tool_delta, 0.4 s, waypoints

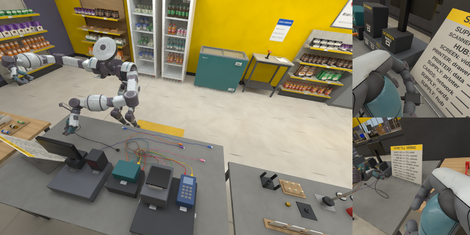R -1286 706 1147, 76 65 7, 8 0 -100, 10, tips 24 36 133, 26 80 135, 9 54 92. L -799 890 712, -47 74 -48, -72 -1 69, 5, tips 22 -38 133, 34 -72 135, 9 -56 78. Base. Camera 1013, 6 67 74, 100 -9 0

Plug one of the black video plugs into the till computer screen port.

R500500500500500500499t500500500i500501500m500500500 L447417507517495482495t504486494i495513493m500501501 B500500500
